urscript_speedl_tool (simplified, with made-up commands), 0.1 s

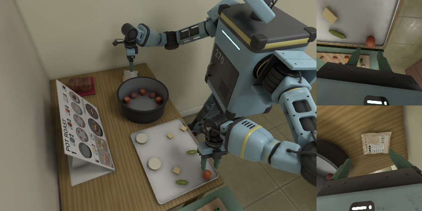R -118 680 989, 0 100 0, -19 0 98, 110. L 277 726 351, 8 94 -34, 97 0 24, 48. Base. Camera 808, 6 72 69, 100 -8 0

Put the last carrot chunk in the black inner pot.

right: speedl(in_tool([0.000, 0.000, 0.000, 0.00, 0.00, 0.00]), a=5)
right: rq_move(0)
left: speedl(in_tool([-0.005, 0.002, 0.011, 0.00, 0.00, 0.00]), a=5)
left: rq_move(144)
set_base([0.000, 0.000, 0.00])
